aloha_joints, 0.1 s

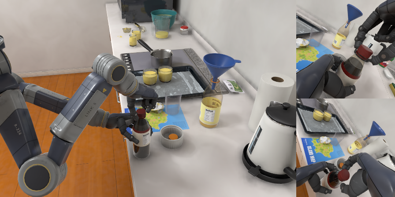R joints 95 48 -54 110 54 -92 -2, 381 -464 187, 0 1 -100, 98 -17 0, 37, tips 8 22 123, 24 71 125, 10 78 126, -10 42 58, -22 40 53. L joints -56 52 -34 28 -41 -13 145, 381 -468 86, -14 -90 -41, -99 17 -3, 49, tips 20 -17 124, 22 -81 126, 6 -82 126, -12 -83 121, -28 -76 109. Torso joints 633. Camera -144 -864 678, 68 48 -55, 57 -82 -1
[-0.980, 0.912, -0.602, 0.488, -0.712, -0.223, 2.533, 0.51, 0.020, -0.017, 0.124, 0.022, -0.081, 0.126, 0.006, -0.082, 0.126, -0.012, -0.083, 0.121, -0.028, -0.076, 0.109, 1.659, 0.836, -0.948, 1.920, 0.938, -1.613, -0.043, 0.39, 0.008, 0.022, 0.123, 0.024, 0.071, 0.125, 0.010, 0.078, 0.126, -0.010, 0.042, 0.058, -0.022, 0.040, 0.053, 0.633]

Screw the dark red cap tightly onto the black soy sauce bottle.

[-0.987, 0.913, -0.597, 0.453, -0.702, -0.216, 2.542, 0.36, 0.020, -0.060, 0.108, 0.020, -0.053, 0.119, 0.005, -0.066, 0.122, -0.012, -0.077, 0.121, -0.028, -0.075, 0.109, 1.657, 0.854, -0.933, 1.870, 1.024, -1.608, -0.169, 0.43, 0.014, 0.020, 0.124, 0.023, 0.077, 0.125, 0.007, 0.075, 0.125, -0.010, 0.041, 0.063, -0.021, 0.039, 0.058, 0.633]
